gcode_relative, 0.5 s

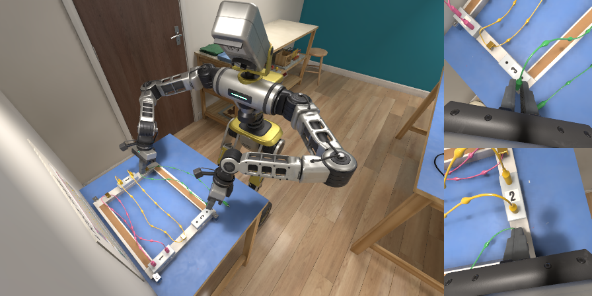R 514 -235 36, 41 -2 -91, -6 -100 0, 0. L 476 137 92, 35 -17 -92, -85 -48 -24, 10. Base. Camera 736 403 741, -55 -44 -71, -62 79 -1

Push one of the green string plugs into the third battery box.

T1 G91 G1 X0.0 Y0.0 Z0.0 A0.0 B0.0 C0.0 S0.4
T2 G91 G1 X35.8 Y1.6 Z-2.0 A-30.6 B-8.3 C20.3 S0.0
